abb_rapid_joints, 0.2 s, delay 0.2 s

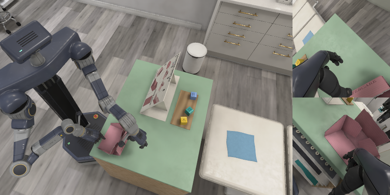R joints 53 51 -112 126 23 -73 45, 337 -51 14, -4 -3 -100, 83 56 -5, 71, tips 15 -12 123, 14 105 124, 6 43 74, -10 40 66, -22 39 59. L joints -20 60 4 63 -13 -108 26, 589 55 137, -33 -9 -94, -91 -23 34, 74, tips 15 -2 124, 24 -91 126, 6 -91 125, -10 -40 66, -21 -39 60. Torso joints 577. Base. Camera 835 -185 1209, -30 42 -86, 79 61 2
T_ROB_R: MoveAbsJ [53.2,51.2,-111.9,125.7,23.0,-72.8,45.2], vmax, fine, tool0;
T_ROB_R: g_MoveTo 71.3;
T_ROB_R: Set_thumb [15.2,-12.2,123.0];
T_ROB_R: Set_index [14.4,104.9,123.7];
T_ROB_R: Set_middle [6.4,43.3,74.2];
T_ROB_R: Set_ring [-9.9,39.8,65.9];
T_ROB_R: Set_little [-21.6,39.4,59.1];
T_ROB_L: MoveAbsJ [-19.6,60.1,3.8,63.1,-12.7,-107.6,26.2], vmax, fine, tool0;
T_ROB_L: g_MoveTo 73.8;
T_ROB_L: Set_thumb [14.8,-2.5,124.3];
T_ROB_L: Set_index [23.7,-91.2,125.5];
T_ROB_L: Set_middle [6.3,-91.3,125.2];
T_ROB_L: Set_ring [-9.7,-39.8,66.1];
T_ROB_L: Set_little [-21.1,-38.8,59.7];
Set_torso [576.8];
Set_base [0.0,0.0,0.0];

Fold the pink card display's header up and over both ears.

T_ROB_R: MoveAbsJ [52.7,51.3,-111.5,124.8,24.1,-73.0,44.7], vmax, fine, tool0;
T_ROB_R: g_MoveTo 71.8;
T_ROB_R: Set_thumb [15.8,-12.2,122.9];
T_ROB_R: Set_index [15.5,105.9,123.8];
T_ROB_R: Set_middle [6.4,43.3,74.3];
T_ROB_R: Set_little [-21.3,39.3,58.8];
T_ROB_L: MoveAbsJ [-19.8,59.0,3.7,63.5,-12.8,-106.8,26.6], vmax, fine, tool0;
T_ROB_L: g_MoveTo 74.1;
T_ROB_L: Set_index [23.6,-91.4,125.5];
T_ROB_L: Set_middle [6.3,-91.6,125.2];
T_ROB_L: Set_ring [-9.8,-39.7,66.0];
T_ROB_L: Set_little [-20.8,-38.8,59.7];
Set_base [0.1,-0.1,0.0];
